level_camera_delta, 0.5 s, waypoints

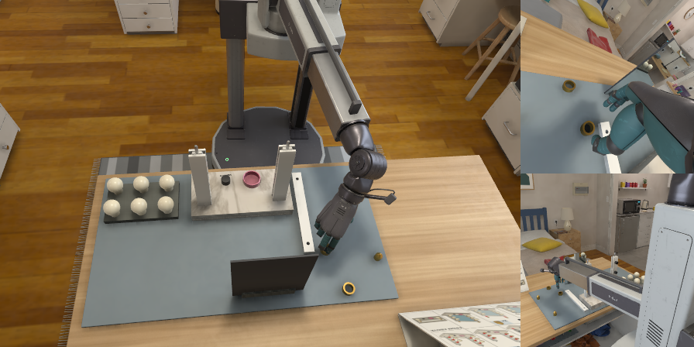R 235 880 393, -1 100 0, -57 -1 -82, 57, tips 15 12 122, 24 83 123, 6 84 123, -9 32 79, -18 32 70. Base. Camera 973, 4 83 56, 100 -5 0

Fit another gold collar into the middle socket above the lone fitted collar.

R500526499500500499500t500500500i500500500m500500500r500500500l500500501 B500500500
